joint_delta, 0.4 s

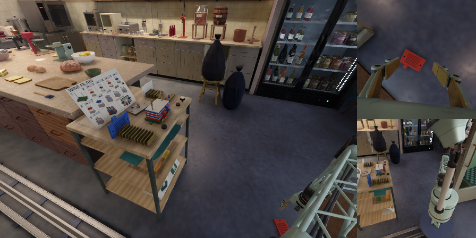R joints 71 91 77 -1 16 16, 280 -731 209, -2 6 -100, 100 7 -2, 120. Torso joints 21. Base. Head -16 37. Camera 64 185 1465, 77 -23 -60, -28 -96 0

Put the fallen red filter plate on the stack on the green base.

R508559431492490156501 B500500500 E501500
